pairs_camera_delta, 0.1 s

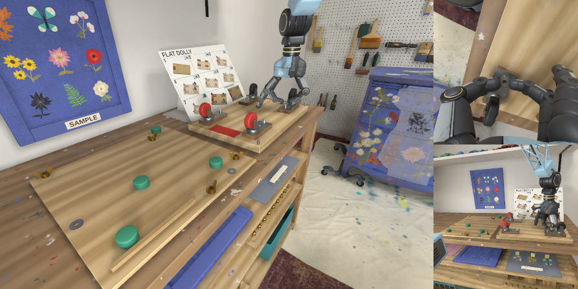R 273 -166 811, 5 87 49, -96 -10 26, 14, tips 0 -22 158, 30 101 174, 0 16 160, -30 101 173. Base. Camera 321, -4 -87 -48

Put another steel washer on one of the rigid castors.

position x=+0 y=+2 z=+1 grip=-14 thumb thumb_x=+0 thumb_y=+2 thumb_z=-2 index index_x=+0 index_y=+0 index_z=+0 middle middle_x=+0 middle_y=-4 middle_z=-3 ring ring_x=+0 ring_y=+0 ring_z=+0 | base forward=+0 left=+0 turn_left=+0.0
